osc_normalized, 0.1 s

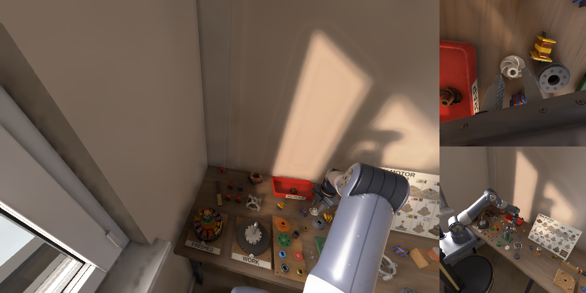R 602 -180 50, 0 0 -100, -84 -54 0, 30. Base. Camera 25 179 764, 77 24 -59, 30 -95 0

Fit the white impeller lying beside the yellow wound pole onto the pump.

[0.001, 0.003, -0.046, 0.000, 0.000, 0.000, 0.46, 0.000, 0.000, 0.000]
